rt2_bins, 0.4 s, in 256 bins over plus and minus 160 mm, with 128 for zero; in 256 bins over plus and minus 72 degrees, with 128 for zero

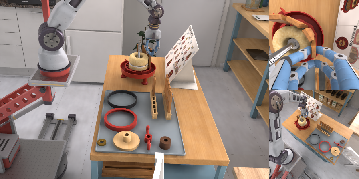R 767 173 188, -2 1 -100, 100 1 -2, 3, tips 18 -10 146, 18 9 146, -18 5 145, -18 -4 145. Base. Camera 645 -1350 859, 2 85 -53, 100 1 5

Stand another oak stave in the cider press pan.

0 128 128 128 128 128 128 255 128 103 144 128 162 155 128 159 154 128 97 154 128 128 128
